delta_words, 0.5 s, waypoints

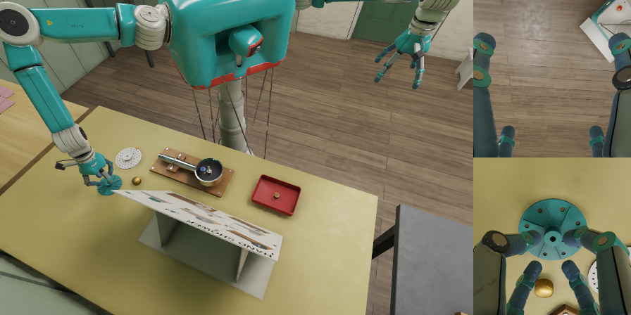R -484 743 459, 0 100 -1, 50 1 86, 34, tips 0 -24 123, 24 0 123, 0 24 123, -24 0 123. L 473 466 655, 0 100 1, -90 0 -44, 126, tips 0 73 123, 73 0 123, 0 -73 123, -73 0 123. Base. Camera 792, -2 81 59, 100 2 0

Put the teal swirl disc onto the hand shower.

R right 1 down 18 close 2t500502500i499500499m500498500r502500499 L right 0 B500500500
